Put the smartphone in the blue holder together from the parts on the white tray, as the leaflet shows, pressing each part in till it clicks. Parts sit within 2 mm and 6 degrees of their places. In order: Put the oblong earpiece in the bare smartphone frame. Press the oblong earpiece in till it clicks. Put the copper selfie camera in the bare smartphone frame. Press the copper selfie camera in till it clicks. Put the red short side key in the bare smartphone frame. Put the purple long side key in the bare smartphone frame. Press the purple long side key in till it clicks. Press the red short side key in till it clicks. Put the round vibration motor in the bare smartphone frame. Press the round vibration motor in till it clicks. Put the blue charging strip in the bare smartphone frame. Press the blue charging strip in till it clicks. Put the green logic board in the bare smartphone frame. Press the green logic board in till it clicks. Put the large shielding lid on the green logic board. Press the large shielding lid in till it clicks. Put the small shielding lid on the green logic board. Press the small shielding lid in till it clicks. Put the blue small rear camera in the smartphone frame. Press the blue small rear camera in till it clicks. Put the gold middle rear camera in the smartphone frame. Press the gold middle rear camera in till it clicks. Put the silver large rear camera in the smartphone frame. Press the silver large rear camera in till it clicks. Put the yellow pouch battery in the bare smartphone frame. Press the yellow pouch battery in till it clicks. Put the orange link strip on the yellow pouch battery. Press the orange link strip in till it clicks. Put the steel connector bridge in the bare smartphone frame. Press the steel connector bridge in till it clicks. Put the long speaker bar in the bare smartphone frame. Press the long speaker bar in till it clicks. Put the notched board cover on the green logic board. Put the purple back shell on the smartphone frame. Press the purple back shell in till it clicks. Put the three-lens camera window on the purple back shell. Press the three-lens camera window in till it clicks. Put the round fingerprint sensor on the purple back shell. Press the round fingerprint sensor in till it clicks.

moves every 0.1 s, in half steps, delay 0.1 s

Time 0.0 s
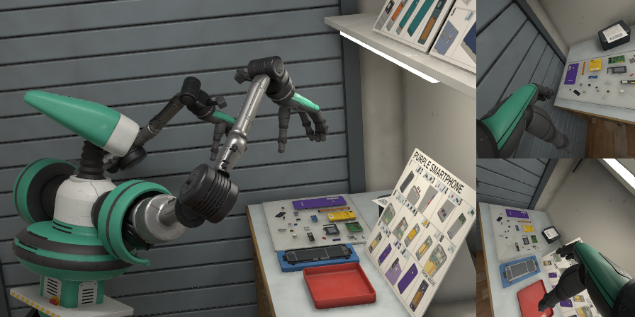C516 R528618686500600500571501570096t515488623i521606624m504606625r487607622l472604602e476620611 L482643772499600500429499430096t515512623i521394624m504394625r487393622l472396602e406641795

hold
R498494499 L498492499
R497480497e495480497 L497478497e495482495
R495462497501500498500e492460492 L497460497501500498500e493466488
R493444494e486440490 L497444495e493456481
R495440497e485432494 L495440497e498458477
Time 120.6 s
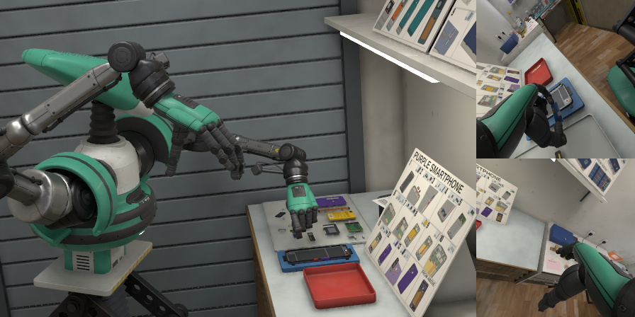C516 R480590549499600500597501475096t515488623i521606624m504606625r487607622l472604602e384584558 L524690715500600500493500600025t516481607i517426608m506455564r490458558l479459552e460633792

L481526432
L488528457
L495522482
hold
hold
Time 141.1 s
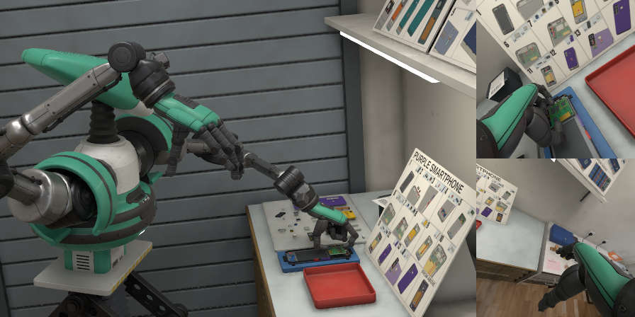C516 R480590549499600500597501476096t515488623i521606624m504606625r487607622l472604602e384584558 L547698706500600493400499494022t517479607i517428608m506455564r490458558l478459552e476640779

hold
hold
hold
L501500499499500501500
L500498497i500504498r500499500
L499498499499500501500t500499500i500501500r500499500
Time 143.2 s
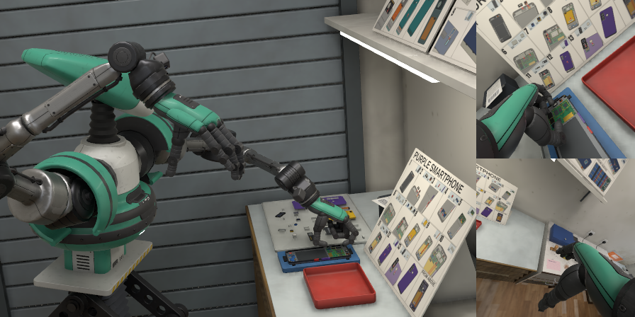C516 R480590549499600500597501476096t515488623i521606624m504606625r487607622l472604602e384584558 L547695706498600494400499508020t517478607i517429608m506457574r490460566l479461559e475639781

L500492500503540497500i501505500
L500492500503540497500t499505499i500502499m500500499r500500499l500500499
L500494500503538497500t499505500i500502500m499500500r501500500l500501500
L500494500503534497500t501500500i500501500r500500501
L500494500503532497500t501497500m500500501r500500501l500500501
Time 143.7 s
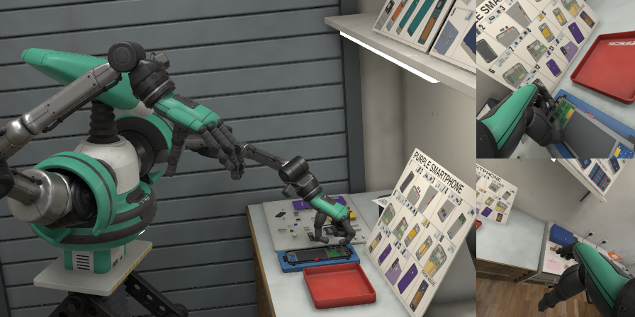C516 R480590549499600500597501475096t515488623i521606624m504606625r487607622l472604602e384584558 L547694706499600497409500541016t516476606i517434608m506457574r490460566l479461559e473636784

L499494499503532500500t501496500
L500494500503534500500t500499499i501503499m501500500r500500499l500500499
L500494497501532499500t500499500i500501500l500500499
L500496500501520499500t500499500i500502500
Lt500496499i500503499m500500497r500500498l500499498
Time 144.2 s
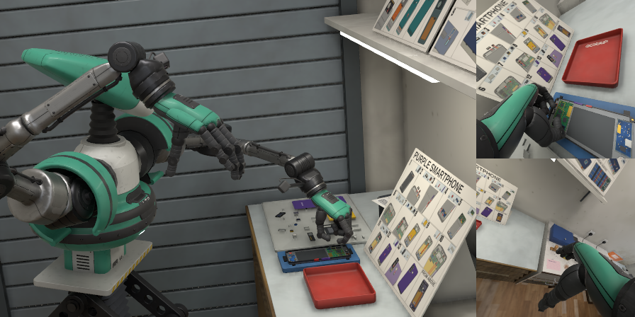C516 R480590549499600500597501476096t515488623i521606624m504606625r487607622l472604602e384584558 L547693705499600500424500565010t517472606i518436607m507457574r490460566l478461559e473635784

Lt500499500i500499500m499500500r500500501l500500501
Lr500500501
L500502500
L500512500
L500524500
L503530500
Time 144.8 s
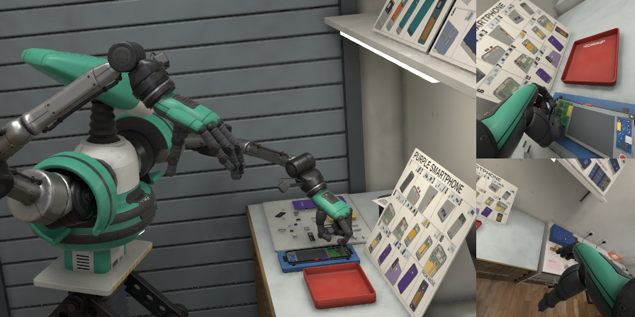C516 R480590549499600500597501475096t515488623i521606624m504606625r487607622l472604602e384584558 L547693706499600500425500566009t517470606i518435608m506457574r490460566l478461560e473635784

L501528501
L500520500
L500514500
L500512500e503496500
L500510500
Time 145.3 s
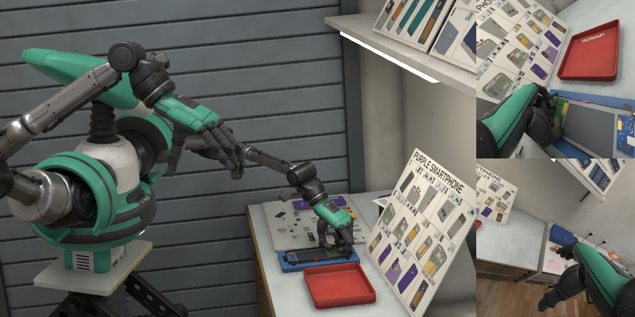C516 R480590549499600500597501476096t515488623i521606624m504606625r487607622l472604602e384584558 L548699706499600500425500566009t517470606i518435608m506457574r490460566l478461560e473637783

hold
L499506501
Li499499502
Lt500501501
hold
hold
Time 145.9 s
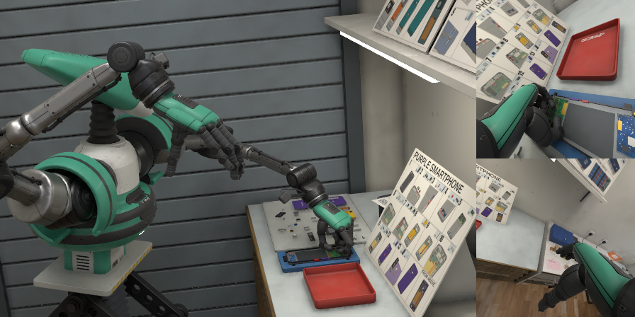C516 R480590549499600500597501475096t515488623i521606624m504606625r487607622l472604602e384584558 L548700705500600500425500566009t517470606i518436607m506457574r490460566l478461560e473636783

L500498503i499498502
L500488503
L500476503
L500466500
L499466499i500501499
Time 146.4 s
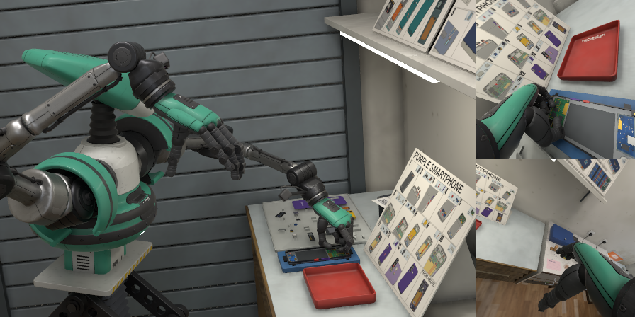C516 R480590549499600500597501476096t515488623i521606624m504606625r487607622l472604602e384584558 L548698706499600500425500566011t517471607i517435609m506457574r490460566l478461560e473636783

L499472499
L500482500t500499500
hold
hold
hold
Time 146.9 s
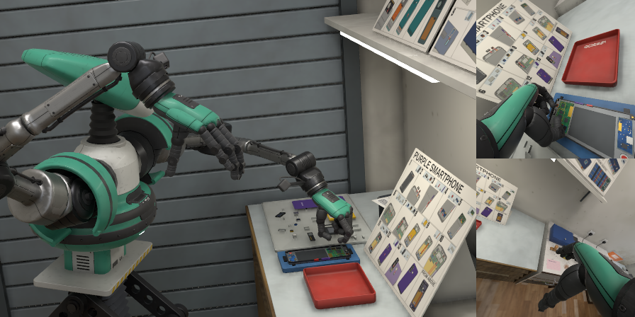C516 R480590549499600500597501475096t515488623i521606624m504606625r487607622l472604602e384584558 L548692706499600500425500566010t517471607i517435608m506457574r490460566l478461560e473634784

L502486504497494500500t500503500i500497500
L503474511494486503500t500505500i500496500
L511470529490476505500
L518476546488470508500
L524484560488466508500
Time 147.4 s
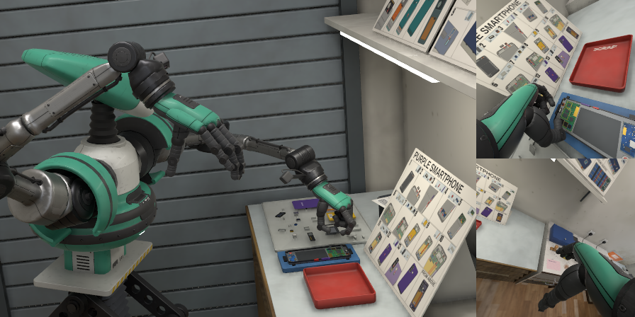C516 R480590549499600500597501476096t515488623i521606624m504606625r487607622l472604602e384584558 L549687709498600495417501556016t517475607i517431608m506457574r490460566l478461560e472633785

L527490565486466506500
L527496568485466505500
L527500568485466505500
L526506570485466505500
L526510567485466502500
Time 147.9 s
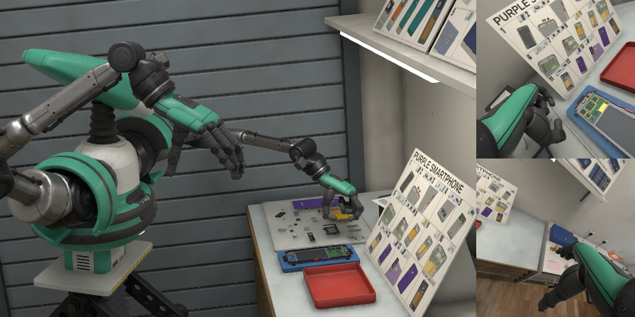C516 R480590549499600500597501475096t515488623i521606624m504606625r487607622l472604602e384584558 L556686725496598481404501529016t517475607i517431608m506457574r490460566l478461560e466630790

L524518563485466502500
L521528557485466502500
L515536540484468499500
L508540527486468498500
L502536513489472498500
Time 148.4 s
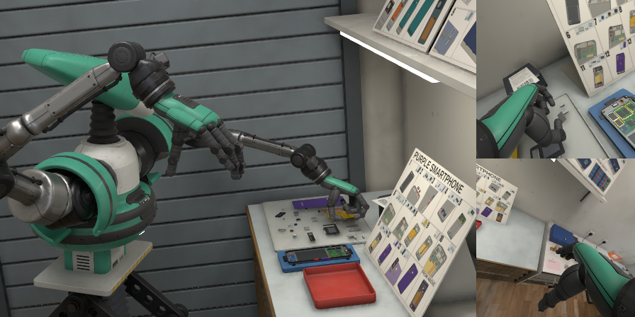C516 R480590549499600500597501476096t515488623i521606624m504606625r487607622l472604602e384584558 L561692738502594467400502500016t517475607i517431608m506457574r490460566l478461560e462629792

L500528506490480499500
L499516501496488499500
L500504500
hold
hold
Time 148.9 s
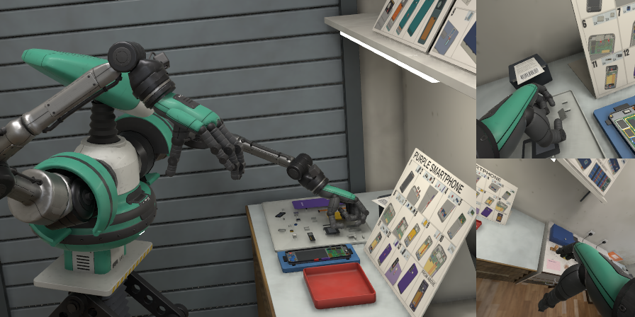C516 R480590549499600500597501475096t515488623i521606624m504606625r487607622l472604602e384584558 L561697740508593463401503486016t517475607i517431608m506457574r490460566l478461560e461629792

hold
L501510496500502503500
L502522491
L504526490500502503500
L502522491
L501514493
